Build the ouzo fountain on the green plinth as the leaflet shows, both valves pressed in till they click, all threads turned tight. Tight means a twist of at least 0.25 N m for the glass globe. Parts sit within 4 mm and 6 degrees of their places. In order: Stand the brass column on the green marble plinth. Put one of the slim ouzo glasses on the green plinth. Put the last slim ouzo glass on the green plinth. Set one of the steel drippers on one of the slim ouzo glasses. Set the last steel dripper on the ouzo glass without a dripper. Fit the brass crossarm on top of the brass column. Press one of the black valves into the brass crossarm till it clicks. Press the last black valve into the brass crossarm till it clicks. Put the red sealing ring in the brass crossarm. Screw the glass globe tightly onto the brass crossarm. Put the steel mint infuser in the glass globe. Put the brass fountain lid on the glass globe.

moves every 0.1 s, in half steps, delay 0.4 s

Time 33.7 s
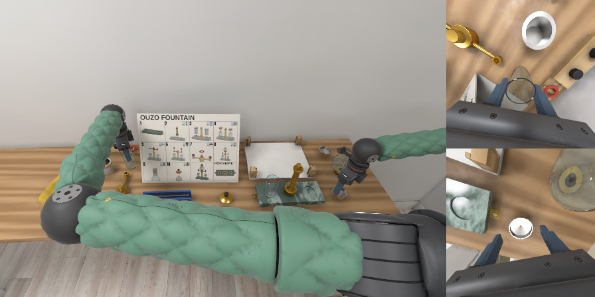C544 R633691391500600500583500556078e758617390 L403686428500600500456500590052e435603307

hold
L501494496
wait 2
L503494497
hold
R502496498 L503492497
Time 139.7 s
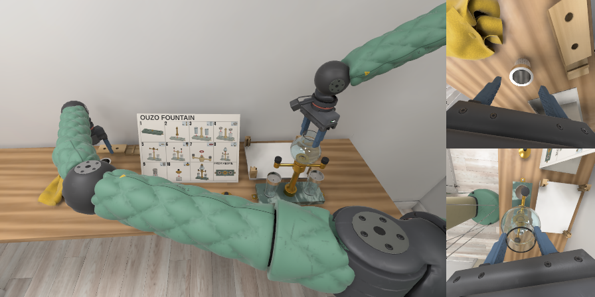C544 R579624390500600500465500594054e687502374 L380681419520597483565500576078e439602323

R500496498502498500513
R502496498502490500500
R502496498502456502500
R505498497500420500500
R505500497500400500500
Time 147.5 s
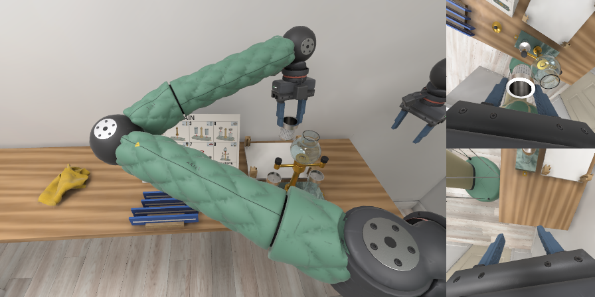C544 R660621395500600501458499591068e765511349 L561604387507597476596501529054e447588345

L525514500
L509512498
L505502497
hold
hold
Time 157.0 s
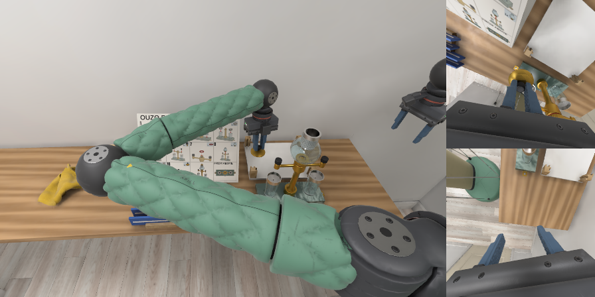C544 R660621395500600501458499591068e765511350 L543645404504599487595501532017e442599334

L561410493500494500500
L565416474e538466558
L568426456500496500500
L566440437500496500500
L562456428500496500500
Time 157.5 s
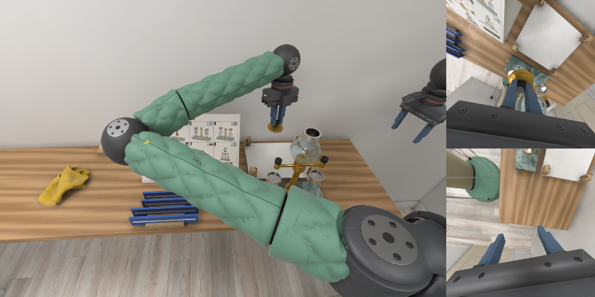C544 R660621395500600501458499591068e765511349 L557621411504599487593501536017e451593351

L553476428
L543492436500498500500
L528508457
L516514475e505502507
L507512487
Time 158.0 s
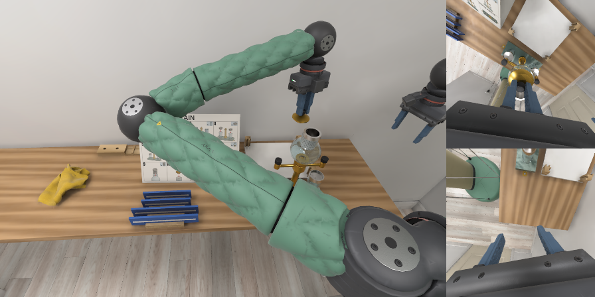C544 R660621395500600501458499591068e765511349 L574604397504599488592501540017e459584364

hold
hold
L502496498
hold
L502498498
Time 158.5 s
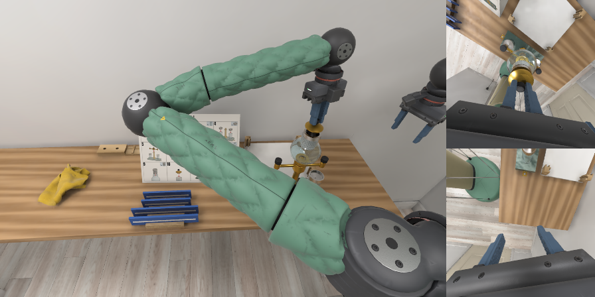C544 R660621395500600501458499591068e765511350 L579606390504599488591501541017e460583365

L503502497498500500500
L503510497
L503516497
L500514498
L502508498
L503502497
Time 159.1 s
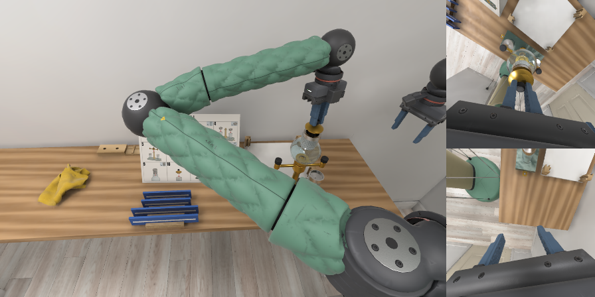C544 R660621395500600501458499591068e765511350 L579607390505599487591501541017e460583365

hold
hold
hold
L502498498500500500513
hold
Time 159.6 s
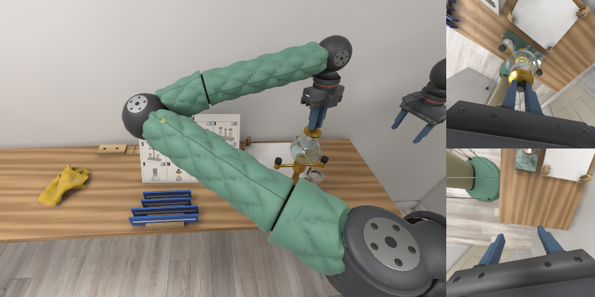C544 R660621395500600501458499591068e765511350 L579610390505599487591501541017e459585364

hold
hold
L503490497
L503478497
L498466498502500500500
L489456502
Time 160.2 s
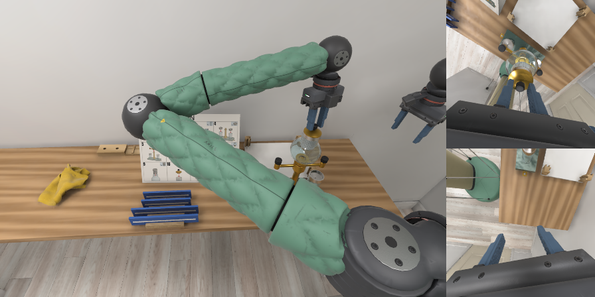C544 R660621395500600501458499591068e765511350 L579610390505599487591501541030e459585364

L472456508504500501500
L449466515504500501500
L430486521505500503500e465506449
L416504528505498503500e457516437
L411522529507500504500e458524433
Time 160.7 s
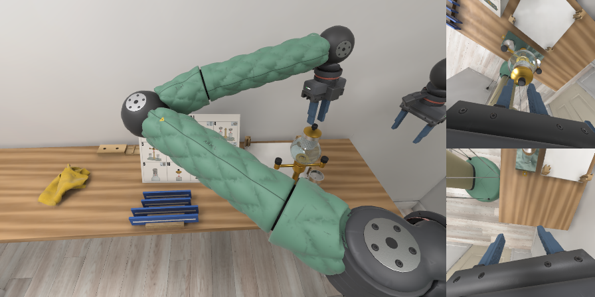C544 R660621395500600501458499591068e765511350 L578604390505599488591501541030e459583364

L408538532509500504500e459530429
L411550531509500504500e463528428
L413550529507500504500
L418548526507500504500
L430540521507500504500
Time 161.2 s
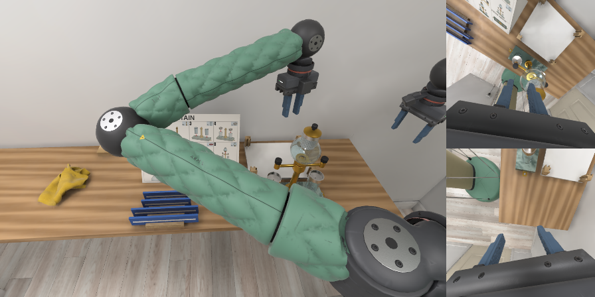C544 R660621395500600501458499591068e765511350 L558604397503600493591500541030e450585349

L446534512
L468524507
L485516503502500500500
L498506502
hold
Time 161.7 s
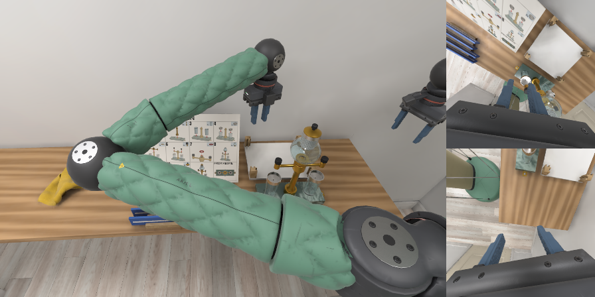C544 R660621395500600501458499591068e766511349 L535618405500600499591500541030e440592328

hold
hold
hold
hold
hold
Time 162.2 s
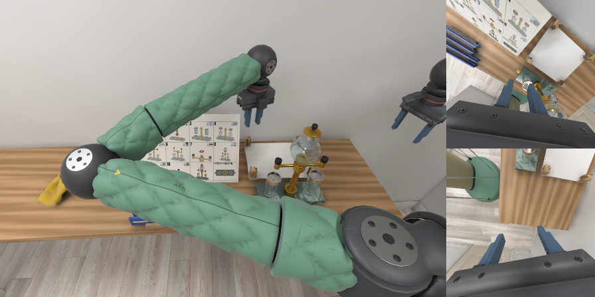C544 R660621395500600501458499591068e766511349 L533621405500600500591500541030e439593326

hold
hold
hold
hold
hold
